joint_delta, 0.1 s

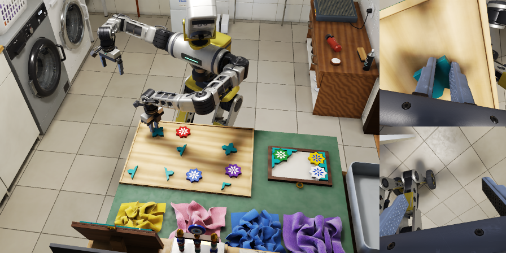R joints 126 94 -101 127 -76 111 -144, 280 -380 194, 0 0 -100, 0 -100 0, 110. L joints 94 5 -107 94 94 -74 -7, 379 -47 27, 0 0 -100, -100 8 0, 21. Torso joints 365. Base. Camera 1325 901 1413, -55 -42 -72, -58 81 -3

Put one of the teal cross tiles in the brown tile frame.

L507502508503507492500479 B500500500
